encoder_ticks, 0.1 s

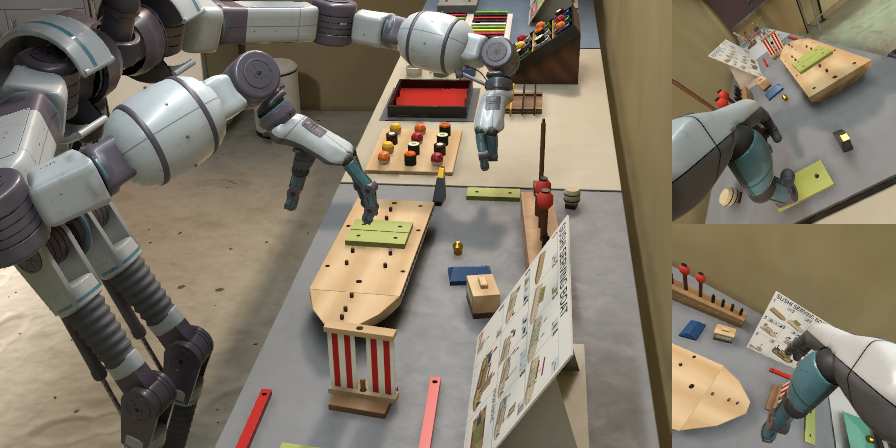R joints 95 67 -61 127 -119 84 -124, 638 -272 307, 0 0 -100, 100 0 0, 119, tips 21 -14 152, 30 130 154, 6 130 155. L joints 94 58 -78 69 118 -73 -79, 762 435 101, 0 1 -100, -14 99 1, 33, tips 23 -21 138, 23 -96 140, 9 -54 93. Torso joints 483. Base. Camera 1179 -1624 1000, -33 83 -45, 94 34 -6
3131,2812,1351,3495,695,3000,642,119,21,-14,152,30,130,154,6,130,155,3115,2705,1163,2832,3394,1215,1148,33,23,-21,138,23,-96,140,9,-54,93,483,0,0,2048

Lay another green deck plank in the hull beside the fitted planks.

3133,2813,1352,3496,697,3001,642,119,21,-14,152,30,130,154,6,130,155,3100,2681,1160,2751,3414,1205,1081,34,23,-21,138,24,-95,140,9,-54,92,482,0,0,2048
